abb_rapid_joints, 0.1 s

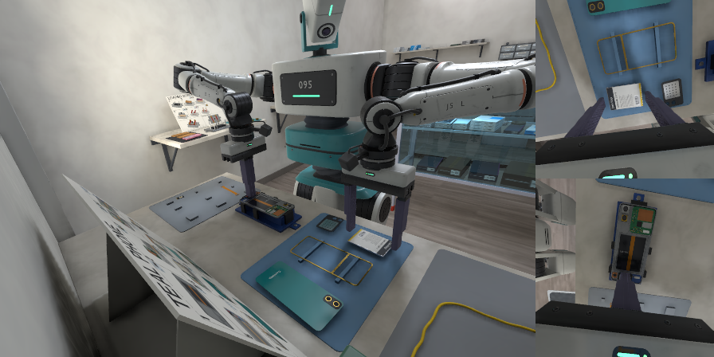R joints 105 24 -107 115 98 -75 -2, 363 -59 51, 0 0 -100, 100 -1 0, 0. L joints 103 75 -110 132 87 -83 53, 327 300 33, 0 1 -100, -5 -100 -1, 93. Torso joints 344. Base. Camera 798 489 393, -63 -67 -40, -70 71 -10
T_ROB_R: MoveAbsJ [104.8,23.9,-106.9,114.9,98.0,-74.5,-1.7], vmax, fine, tool0;
T_ROB_R: g_MoveTo 0.0;
T_ROB_L: MoveAbsJ [102.7,75.0,-109.6,131.9,87.4,-82.7,53.4], vmax, fine, tool0;
T_ROB_L: g_MoveTo 93.0;
Set_torso [344.1];
Set_base [0.0,0.0,0.0];

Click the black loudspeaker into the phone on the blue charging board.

T_ROB_R: MoveAbsJ [104.1,23.8,-107.6,114.7,97.3,-74.0,-1.8], vmax, fine, tool0;
T_ROB_L: MoveAbsJ [102.8,74.9,-109.6,131.7,87.6,-82.8,53.4], vmax, fine, tool0;
Set_torso [343.3];
Set_base [0.0,0.1,0.0];
